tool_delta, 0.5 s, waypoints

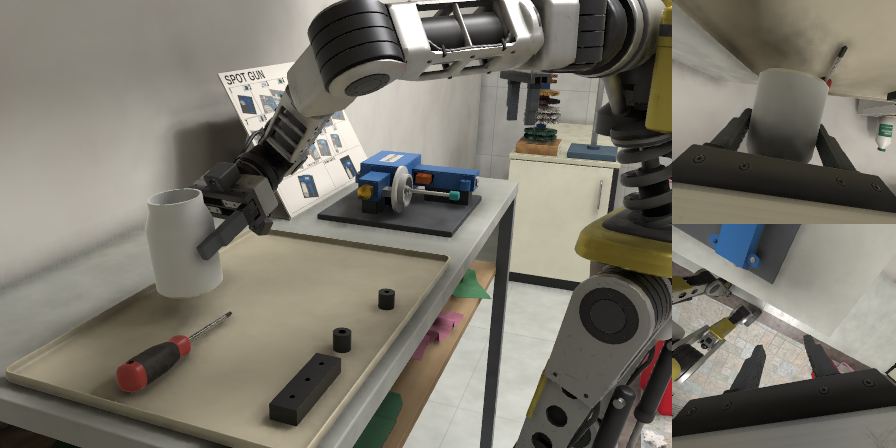R 383 220 1386, 0 100 0, -32 0 95, 54. L -189 287 796, -55 41 -72, 78 -6 -63, 83. Base. Camera 391, 0 31 95, 100 -1 0

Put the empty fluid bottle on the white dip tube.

R500500500 L507539357503551542498 B500500500
